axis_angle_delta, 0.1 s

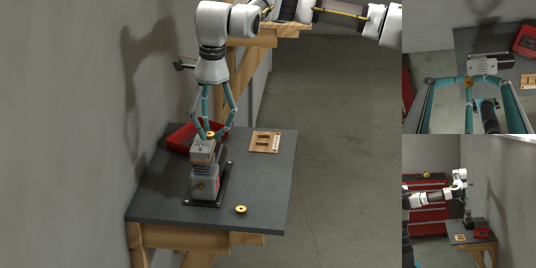R 616 39 1014, 6 3 -100, -70 -71 -7, 21, tips 0 -18 199, 14 8 199, -15 8 199. Base. Camera 567 1456 1832, 4 -87 -50, -100 -3 -4

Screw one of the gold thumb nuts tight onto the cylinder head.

position: 2.3 -1.0 -1.7; rotation: -0.45 0.89 0.00 3.7; gripper: 0.6; thumb: 0.0 0.9 -0.3; index: -1.2 -0.8 -0.5; middle: 1.1 -0.7 -0.5
base: 0.0 0.0 0.0
